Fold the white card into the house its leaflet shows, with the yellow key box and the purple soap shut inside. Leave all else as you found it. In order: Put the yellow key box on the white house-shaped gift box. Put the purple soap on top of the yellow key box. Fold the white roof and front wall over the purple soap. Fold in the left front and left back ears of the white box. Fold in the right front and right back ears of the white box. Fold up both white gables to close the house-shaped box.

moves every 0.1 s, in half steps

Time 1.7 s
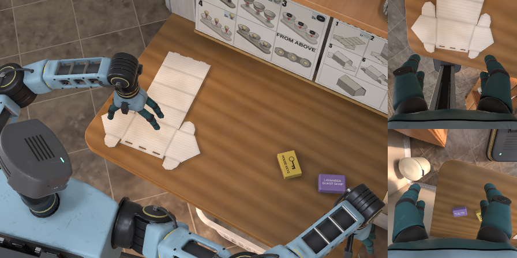C562 R576855362500600500404500527112t519434631i519566631m481566631r481434631e512792320 L444851448500600500596500473112t519566631i519434631m481434631r481566631e370817452

R498498498 L498498498
B503500494
B509501479
L498500500 B515501463
R498500502 B518501456
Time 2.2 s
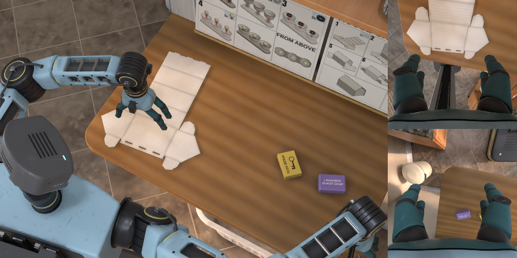C562 R576855354500600500406500533112t519434631i519566631m481566631r481434631e510793317 L451851448500600500594500467112t519566631i519434631m481434631r481566631e376817457

B515501463
B508501479
hold
hold
hold
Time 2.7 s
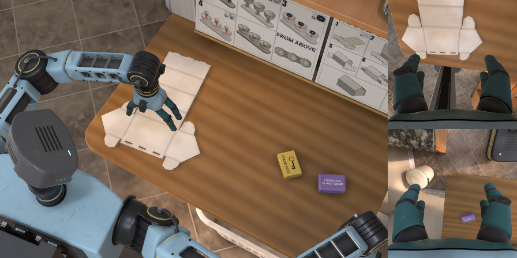C562 R576854347500600500408500538112t519434631i519566631m481566631r481434631e508792313 L456851448500600500592500462112t519566631i519434631m481434631r481566631e383817462

hold
hold
hold
hold
hold
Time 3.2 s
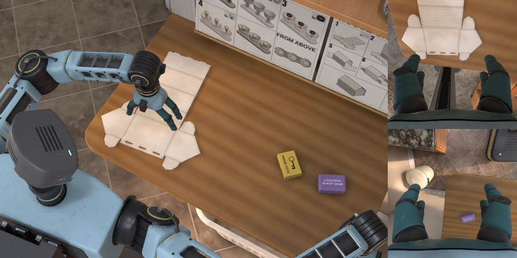C562 R577855347500600500408500538112t519434631i519566631m481566631r481434631e508792313 L456851449500600500592500462112t519566631i519434631m481434631r481566631e383817462

R481510542500490500500t500511500i500490500m500490500r500510500 L452520521500466500500e452482519
R468524589500482500500t500512500i500488500m500488500r500512500 L411540544500432500500e403478534
R454534627500474500500t500511500i500489500m500489500r500511500 L371558564500402500500
R446536641500470500500t500511499i500490499m500490499r500510499 L353562571500390500500
R446538641502470500500t500511500i500489500m500489500r500511500 L349564571500388502500
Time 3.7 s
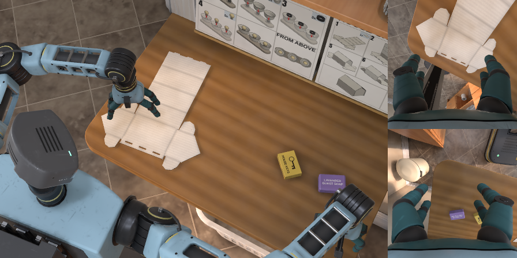C562 R570860366500600499403500525084t519451631i519551631m481551631r481449631e512794317 L438860458501600501599499511112t519566631i519434631m481434631r481566631e365816468

R446540641502468500500t500510500i500489500m500489500r500511500 L351566567500386504500
R448542639502470500500t500507500i500489500m500489500r500511500 L353566567500386504500
R448540641502470500500t500502500i500497500m500497500r500503500 L353568569500386504500
R446540641502470500500t500509499i500488499m500488499r500512499 L351568569500386504500
R447540643504470500500t500499500i500501500m500501500r500499500 L357564567500392504500
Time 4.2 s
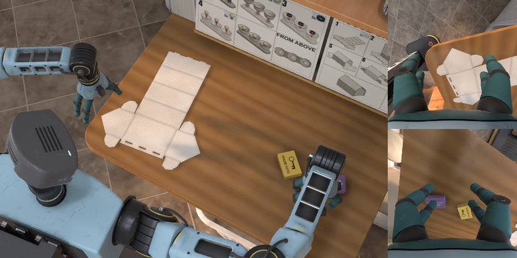C562 R561868395500600499400500504060t519462631i519538631m481538631r481462631e522805327 L409873472499600500563501577112t519566631i519434631m481434631r481566631e336822467

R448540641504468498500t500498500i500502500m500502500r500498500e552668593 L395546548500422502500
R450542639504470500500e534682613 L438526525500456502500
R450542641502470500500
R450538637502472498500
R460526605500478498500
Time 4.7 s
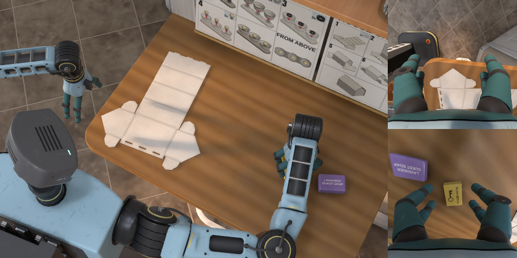C562 R552877422499600500401499484068t519458631i519542631m481542631r481458631e529836348 L399878477498600500541501591112t519566631i519434631m481434631r481566631e325824463

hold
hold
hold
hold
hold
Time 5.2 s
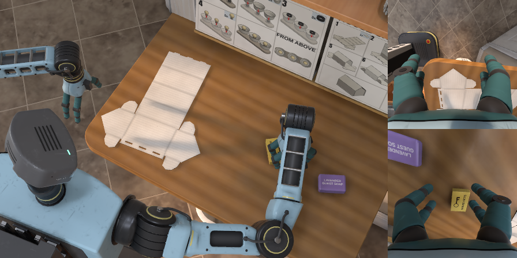C562 R550878427500600500402500480068t519458631i519542631m481542631r481458631e528840356 L399877477498600500541501591112t519566631i519434631m481434631r481566631e325824463

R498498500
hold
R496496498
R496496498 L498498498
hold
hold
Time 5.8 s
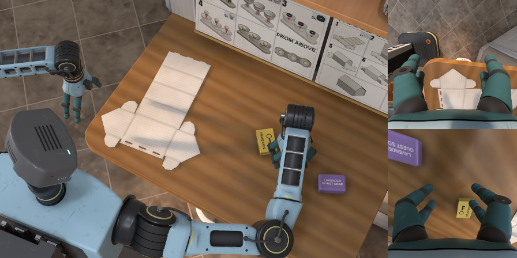C562 R550877427500600500402500480068t519458631i519542631m481542631r481458631e528840356 L399878477498600500541501591112t519566631i519434631m481434631r481566631e325824463

R476504524500504500500
R457512551500508498500e493516544
R439518573500510498500e489518562
R433522579500512498500
R435522577502512500500
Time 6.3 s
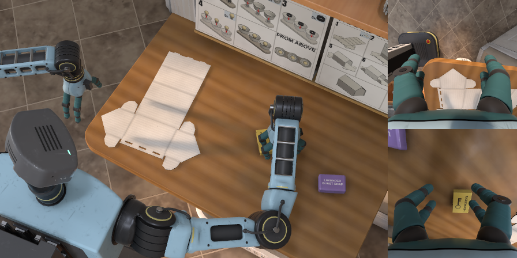C562 R542880437500600499401500485068t519458631i519542631m481542631r481458631e527843364 L399877477498600500541501591112t519566631i519434631m481434631r481566631e325824463

R441526569502510500500
R457534551502508500500
R473544532
R486552514
R492552504
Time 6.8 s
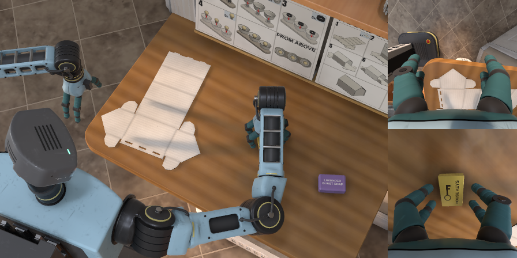C562 R535887447500600500401500490068t519458631i519542631m481542631r481458631e524847372 L399877477498600500541501591112t519566631i519434631m481434631r481566631e325824463

R496538498
R498522498
hold
hold
hold
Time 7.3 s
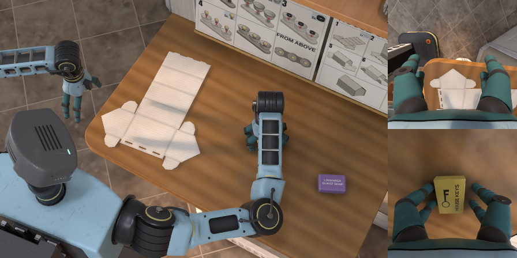C562 R534892447500600500401500490068t519458631i519542631m481542631r481458631e523848372 L399877477498600500541501591112t519566631i519434631m481434631r481566631e325824463

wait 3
R500498498
hold
hold
Rt500512500i500489500m500489500r500511500
hold
Rt500512500i500489500m500489500r500511500
Rt500505500i500495500m500495500r500505500
Rt500500499i500500499m500499500r500505500
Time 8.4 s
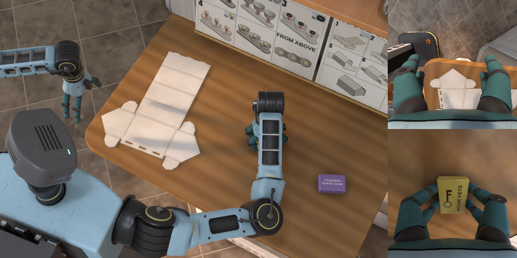C562 R534892447500600500401500490047t519469631i519533632m481532632r481468632e523848372 L399877477498600500541501591112t519566631i519434631m481434631r481566631e325824463

Rt500504499i500494499m500494499r500506499
Rt500510498i500485497m500485497r500514497
Rt500515497i500476494m500477494r500521494
Ri500476494m500476494r500522494
hold
hold
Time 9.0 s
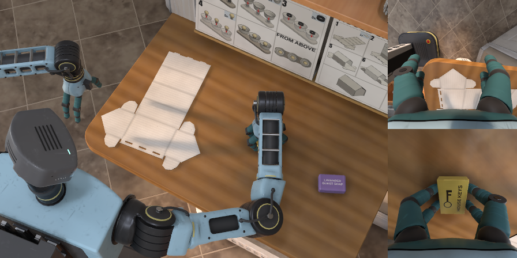C562 R534892447500600500401500490044t519471631i519531631m481530631r481470631e523848372 L399877477498600500541501591112t519566631i519434631m481434631r481566631e325824463

R494472498m500478494
R486448498500496500500
R464434501500488500500
R438440503500478500500e504480512
R404458510500466500500e504476516
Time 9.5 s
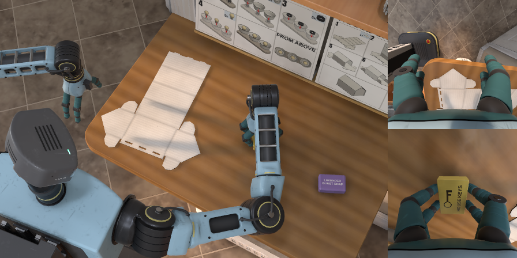C562 R529883447501600500402501483044t519471631i519531631m481531631r481470631e524846372 L399877477498600500541501591112t519566631i519434631m481434631r481566631e325824463

R374478512500458500500e500480522
R350490515500450500500e495486532
R336498515500444502500e487494544
R330502515500442502500e479498556
R328504515498440502500e473496566
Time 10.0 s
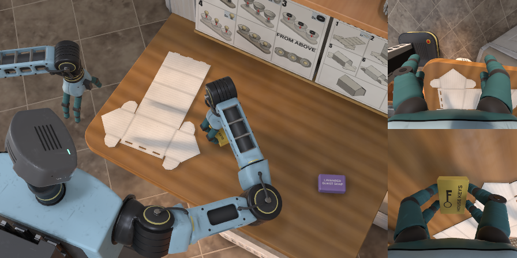C562 R500882451501600501413501450044t519471631i519531631m481531631r481470631e523844378 L399878477498600500541501591112t519566631i519434631m481434631r481566631e325824463

R328504515498440502500e465492577
R328502515500440502500e457488585
R328502515500440502500e448492589
R328502515500440502500e436496591
R326502515500440502500e428482595
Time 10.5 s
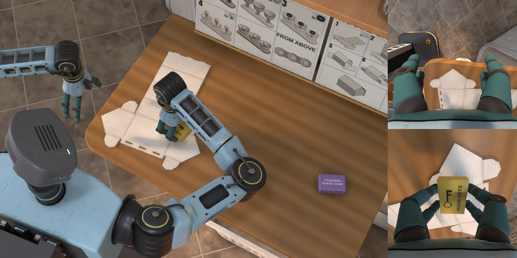C562 R466883455501600500440501420044t519471631i519531631m481531631r481470631e515842395 L399878477498600500541501591112t519566631i519434631m481434631r481566631e325824463

R336502515500444502500
R380502508500458502500
R432502503
hold
hold
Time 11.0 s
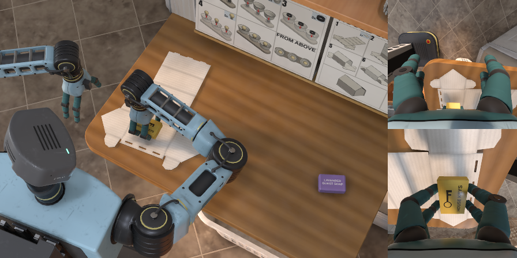C562 R448883457500600500459500409044t519471631i519531631m481531631r481470631e504840406 L399878477498600500541501591112t519566631i519434631m481434631r481566631e325824463

R498498498
hold
hold
R500514498
R502532498
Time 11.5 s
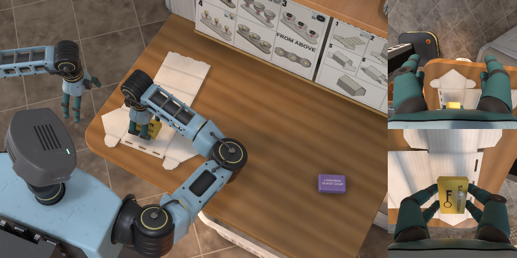C562 R447884457500600500459500409044t519471631i519531631m481531631r481470631e504840407 L399878477498600500541501591112t519566631i519434631m481434631r481566631e325824463

R502546498
R502548498
R500534496
R500520496502500500500
hold
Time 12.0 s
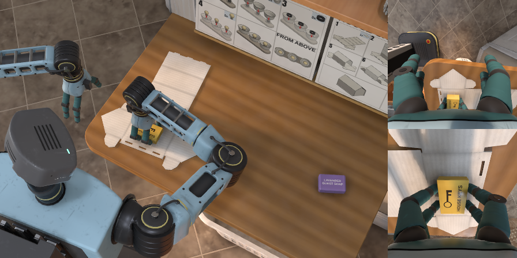C562 R448891457500600500459500409044t519471631i519531631m481531631r481470631e504843405 L399878477498600500541501591112t519566631i519434631m481434631r481566631e325824463

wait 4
R502498498
hold
hold
Rt500507499i500488498m500488498r500511498
R502494498t500501500i500501500m500501500r500501500
R500484498t500498500i500502500m500502500r500498500
R500470498t500496500i500504500m500504500r500496500
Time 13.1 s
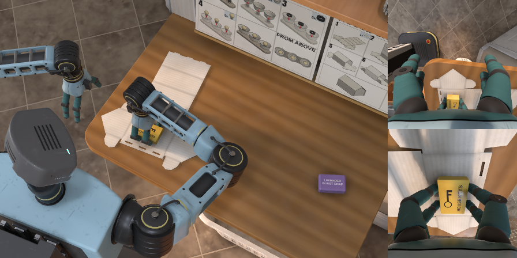C562 R448891457500600501459501409048t519470631i519533631m481533631r481469631e504843405 L399878477498600500541501591112t519566631i519434631m481434631r481566631e325824463

R502452498t500489500i500509500m500509500r500489500
R506436496t500488500i500510500m500510500r500489500
R520430492500498500500t500492500i500506500m500507500r500492500
R540434483r500497500e532452487
R570448475500494500500e553456463
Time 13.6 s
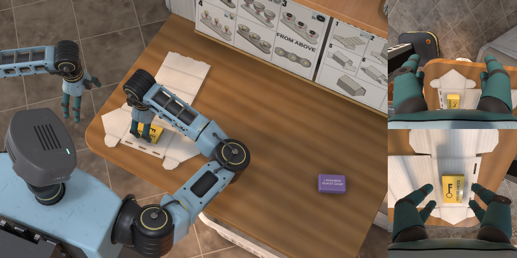C562 R450880456500600501460501408068t519458631i519542631m481542631r481458631e507838405 L399878477498600500541501591112t519566631i519434631m481434631r481566631e325824463

R599464466500492500500e571460439
R629480456498490500500e579478415
R647492449498490500500
R659500445498490500500
R661502443498488498500
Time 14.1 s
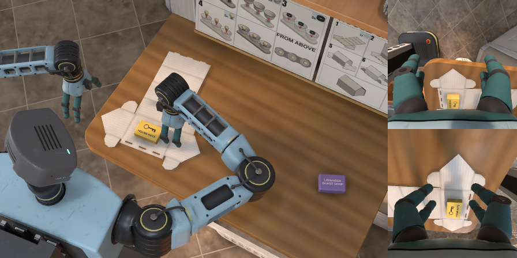C562 R474875448499600501466501406068t519458631i519542631m481542631r481458631e521833388 L399878477498600500541501591112t519566631i519434631m481434631r481566631e325824463

R663504441498488498500
R663504441500488498500
R663502443500488498500
R663502443500488498500
R663502443498488498500
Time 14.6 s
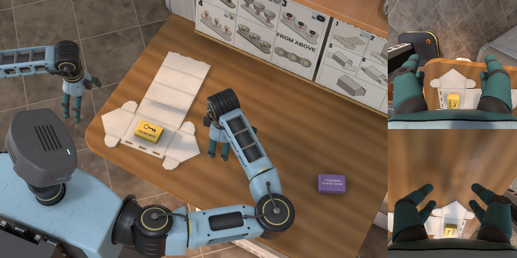C562 R506876437499600501474501404068t519458631i519542631m481542631r481458631e530829364 L399877477498600500541501591112t519566631i519434631m481434631r481566631e325824463

R661502443500488498500
R661502443500490498500
R661502443500490498500
R661502443500488498500
R661502443500488498500
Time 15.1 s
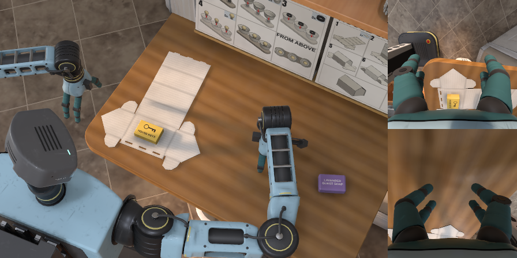C562 R538877426499600501481501402068t519458631i519542631m481542631r481458631e531826349 L399877477498600500541501591112t519566631i519434631m481434631r481566631e325824463

R661502443500488498500
R661502445500488498500
R661502445500488496500
R651502447500490496500
R609502460
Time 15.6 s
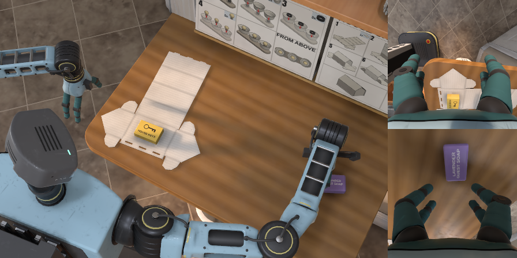C562 R570877415498600501490501401068t519458631i519542631m481542631r481458631e530826349 L399877477498600500541501591112t519566631i519434631m481434631r481566631e325824463

hold
hold
hold
hold
R498498498
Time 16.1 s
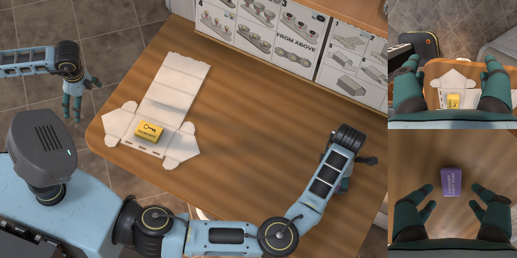C562 R578878412500600501491501400068t519458631i519542631m481542631r481458631e531826351 L399877477498600500541501591112t519566631i519434631m481434631r481566631e325824463

R502512498498498500500
R506534500e500504514
R508552500498496498500e500506514
R506558500
R502556500
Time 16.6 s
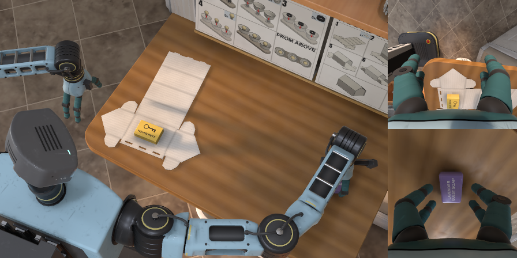C562 R579884412500600499492499400068t519458631i519542631m481542631r481458631e531827353 L399877477498600500541501591112t519566631i519434631m481434631r481566631e325824463

R500552498
R498542498
R498526498
hold
hold
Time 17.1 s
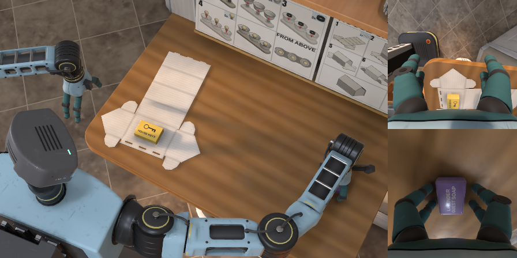C562 R580892412500600499493500400068t519458631i519542631m481542631r481458631e530829353 L399877477498600500541501591112t519566631i519434631m481434631r481566631e325824463

hold
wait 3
R494496500
hold
hold
hold
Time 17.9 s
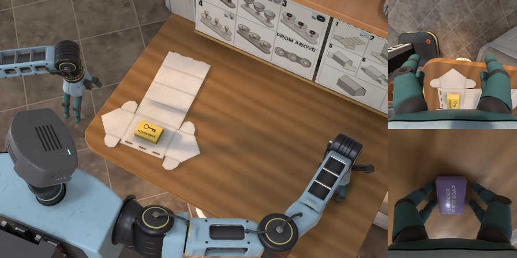C562 R579892412501600500493500400068t519458631i519542631m481542631r481458631e530829353 L399877477498600500541501591112t519566631i519434631m481434631r481566631e325824463

hold
Rt500512500i500489500m500489500r500511500
hold
Rt500512500i500489500m500489500r500511500
Rt500500499i500499499m500499499r500501499
Rt500506499i500490498m500491498r500509498
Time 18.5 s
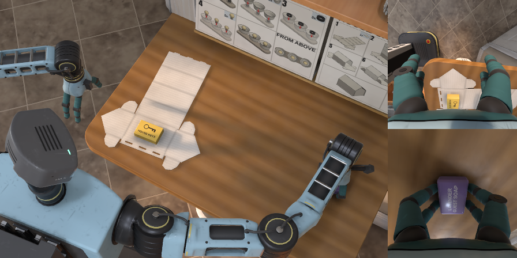C562 R579892412500600500493500400049t519468631i519533631m481533631r481467631e530829353 L399877477498600500541501591112t519566631i519434631m481434631r481566631e325824463

Rt500511498i500482496m500483496r500517496
Rt500515496i500477494m500478494r500522494
Rt500514497
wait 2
R494472500r500520495
R486446502500502500500
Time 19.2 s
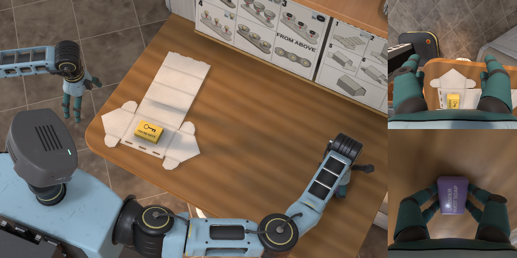C562 R579891412500600500493500400044t519471630i519531631m481530631r481470631e530829353 L399877477498600500541501591112t519566631i519434631m481434631r481566631e325824463

R466434511
R442438517500504500500
R409456530500506500500
R381472536500508500500
R359486544500510502500
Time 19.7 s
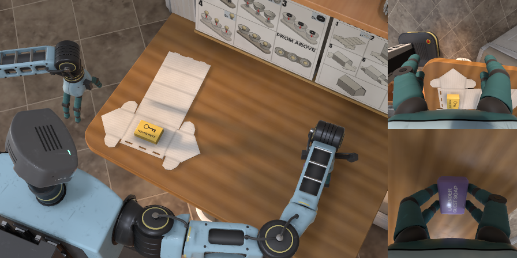C562 R565881417501600500489500401044t519471630i519531631m481530631r481470631e530826349 L399877477498600500541501591112t519566631i519434631m481434631r481566631e325824463

R347492547500512502500
R339496551500512502500
R337498551500512502500
R335498553500512502500
R335498551500512502500
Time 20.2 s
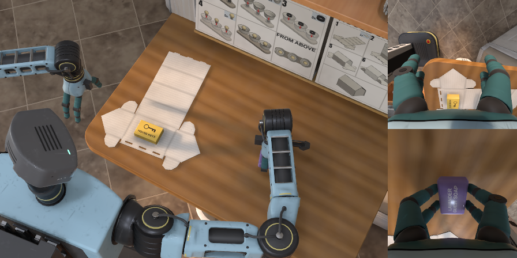C562 R534881428502600500481500402044t519471630i519531631m481530631r481470631e531827350 L399877477498600500541501591112t519566631i519434631m481434631r481566631e325824463

R335498551500512504500e499514566
R335498551500512502500
R335498551500510502500
R335498551500510502500
R337498551500512502500
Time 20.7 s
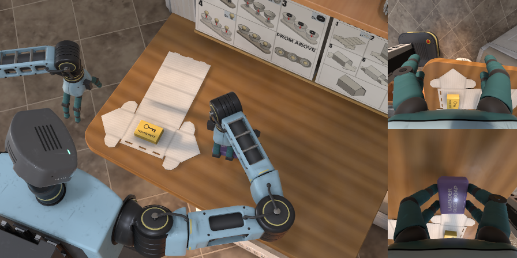C562 R503881438501600500473500404044t519471630i519531631m481530631r481470631e530831365 L399877477498600500541501591112t519566631i519434631m481434631r481566631e325824463

R337498551500512502500
R337498551500512502500
R339498551500512502500
R339498549502512502500
R339498549502512502500
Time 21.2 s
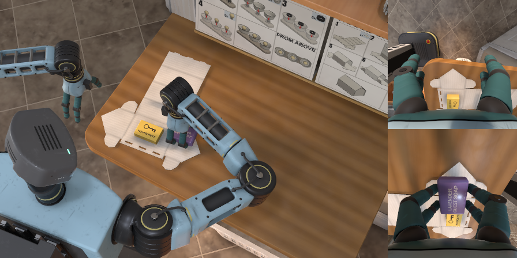C562 R471881449501600499465499406044t519471630i519531631m481530631r481470631e520835389 L399878477498600500541501591112t519566631i519434631m481434631r481566631e325824463

R339498549502510502500
R347498547502510502500
R387498534
R436498517502504500500
R476498504
